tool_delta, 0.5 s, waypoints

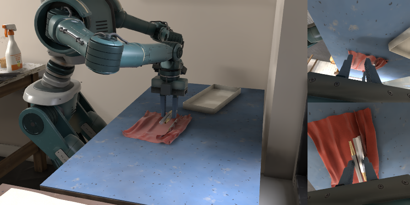R 54 424 1148, 0 100 0, 94 0 -33, 26. L 40 400 1358, -20 81 -55, 94 0 -33, 32. Base. Camera 475, 0 32 95, 100 -1 0

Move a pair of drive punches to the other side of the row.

R498598508500500500474 L500500500501500500500 B500500500
